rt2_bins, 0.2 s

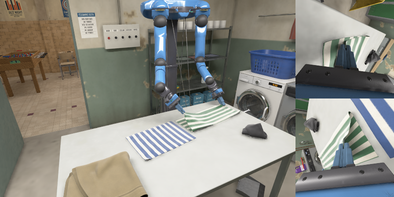R 630 -332 934, 55 48 -68, -23 -70 -68, 2. L 559 112 863, 70 9 -71, 70 9 70, 2. Base. Camera 1490 -947 1476, -85 36 -39, 40 92 -3

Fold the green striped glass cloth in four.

0 130 128 130 128 128 130 255 132 129 138 127 129 126 255 128 128 128
